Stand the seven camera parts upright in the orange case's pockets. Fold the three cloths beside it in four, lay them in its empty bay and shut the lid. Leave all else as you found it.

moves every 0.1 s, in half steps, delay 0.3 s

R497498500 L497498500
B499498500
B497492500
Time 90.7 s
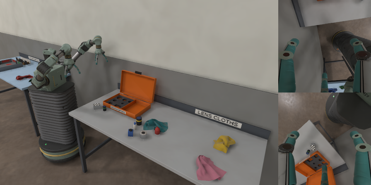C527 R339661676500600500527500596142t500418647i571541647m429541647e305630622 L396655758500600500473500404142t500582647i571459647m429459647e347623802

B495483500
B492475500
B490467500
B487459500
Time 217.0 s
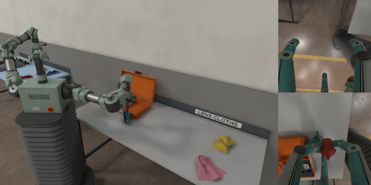C527 R481698573499600500404499470035t500482646i527515646m476513646e458654508 L270625679500600500600500497142t500582647i571459647m429459647e239593622

R562552452500496500500
R560554453498496499500e497522498
R559554455498496499500
R559554455500496497500
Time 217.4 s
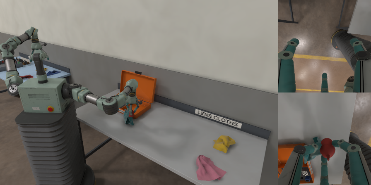C527 R491706565499600501405499468035t500482646i527515646m476513646e455656505 L270625679500600500600500497142t500582647i571459647m429459647e239593622

R560554453501496498500
R560554453501496498500
R560554453501496498500
R561554456498496499500
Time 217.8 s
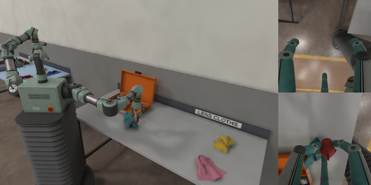C527 R500714559499600500406499466035t500482646i527515646m476513646e455658505 L270625679500600500600500497142t500582647i571459647m429459647e239593622

R561550456498496499500e514526521
R559544458498496499500
R555538460
R550532463
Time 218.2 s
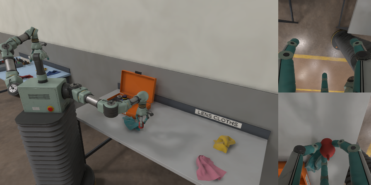C527 R511724552499600500407499464035t500482646i527515646m476513646e457662507 L270625679500600500600500497142t500582647i571459647m429459647e239593622

R547528466
R545524467
R546522468
R547522466
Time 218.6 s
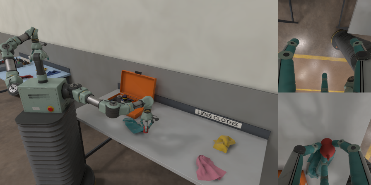C527 R519730546499600500407499463035t500482646i527515646m476513646e459665511 L270625679500600500600500497142t500582647i571459647m429459647e239593622

R549522467
R548520469
R541518471
R532514477
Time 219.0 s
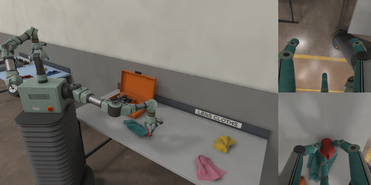C527 R527734541499600500407499462035t500482646i527515646m476513646e462666516 L270625679500600500600500497142t500582647i571459647m429459647e239593622

R521508483
hold
hold
hold
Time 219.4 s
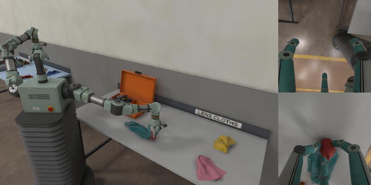C527 R533737538499600500407499462035t500482646i527515646m476513646e465667522 L270625679500600500600500497142t500582647i571459647m429459647e239593622

hold
hold
hold
hold
R497496500
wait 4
